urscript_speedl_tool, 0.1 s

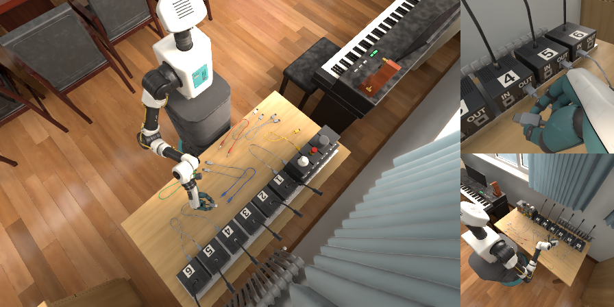R -95 1079 135, 69 71 -15, -21 0 -98, 5, tips 16 32 124, 16 59 126, 7 45 63, -10 41 57, -22 42 52. Base. Camera 1199, 0 94 35, 100 0 0

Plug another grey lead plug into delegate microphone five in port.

speedl(in_tool([-0.106, 0.210, 0.038, -0.75, -0.02, 0.72]), a=5)
rq_move(255)
set_thumb([0.005, 0.026, -0.015])
set_index([0.005, -0.026, -0.015])
set_middle([0.000, 0.000, 0.000])
set_ring([0.000, 0.000, 0.000])
set_little([0.000, 0.000, 0.000])
set_base([0.000, 0.000, 0.00])
